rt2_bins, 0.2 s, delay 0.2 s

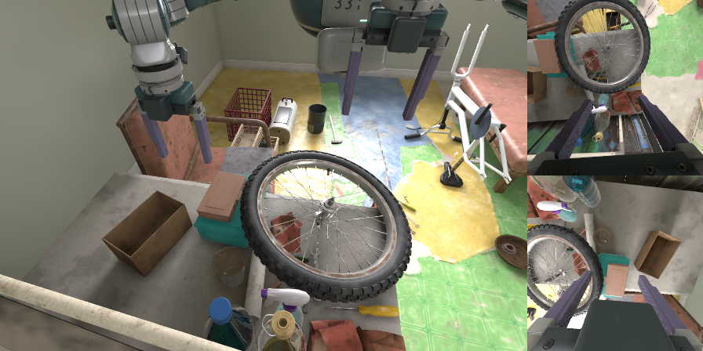R 394 -279 394, 0 0 -100, 0 -100 0, 80. L 346 47 493, 0 0 -100, 0 100 0, 80. Camera 740 -37 718, -69 -18 -70, -22 98 -4

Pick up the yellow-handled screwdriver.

0 128 128 128 128 128 128 0 130 132 121 127 127 139 19
